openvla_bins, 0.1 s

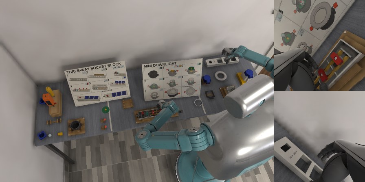R 691 -260 1740, 4 49 87, -14 -86 49, 72, tips 15 3 125, 21 90 126, 4 91 125. L 164 148 1600, -22 64 74, 25 77 -59, 26, tips 16 -19 107, 16 -75 108, 6 -44 73. Base. Camera 1498, -4 -49 -87

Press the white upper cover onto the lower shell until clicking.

128 128 128 128 128 128 193 128 128 128 128 128 128 128 128 128 128 123 119 128 128 128 68 128 128 128 128 128 128 128 128 129 128 128 128
